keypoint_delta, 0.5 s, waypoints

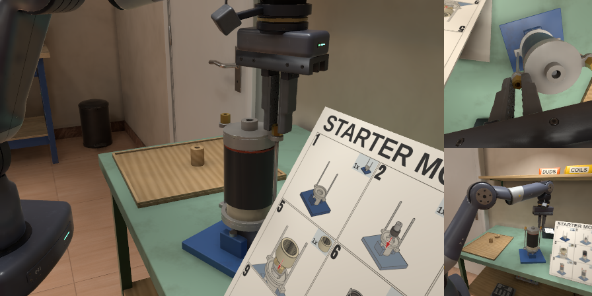R 74 168 546, 0 100 0, -75 0 66, 12. Camera 394, 0 35 94, 100 1 0

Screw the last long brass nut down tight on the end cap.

R499501499470500503531500499
